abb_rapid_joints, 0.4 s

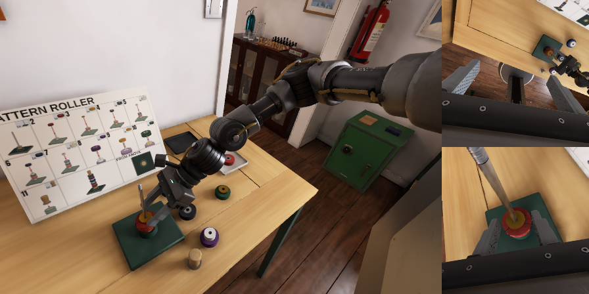R joints 68 37 -110 99 -12 -8 -113, 516 -77 92, 25 70 -67, 94 -34 0, 51. L joints 136 8 -128 76 -74 51 150, 571 159 513, 0 0 -100, 0 -100 0, 110. Torso joints 844. Camera 205 89 582, 45 -64 -62, -76 -64 11
T_ROB_R: MoveAbsJ [68.1,36.7,-109.7,99.5,-12.0,-7.5,-113.2], vmax, fine, tool0;
T_ROB_R: g_MoveTo 51.3;
T_ROB_L: MoveAbsJ [135.9,7.7,-128.2,76.2,-73.9,50.9,150.1], vmax, fine, tool0;
T_ROB_L: g_MoveTo 110.0;
Set_torso [843.6];

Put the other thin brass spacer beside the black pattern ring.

T_ROB_R: MoveAbsJ [67.7,35.0,-109.4,98.0,-12.2,-7.7,-112.9], vmax, fine, tool0;
T_ROB_R: g_MoveTo 11.3;
T_ROB_L: MoveAbsJ [135.9,7.7,-128.3,76.2,-73.9,51.0,150.0], vmax, fine, tool0;
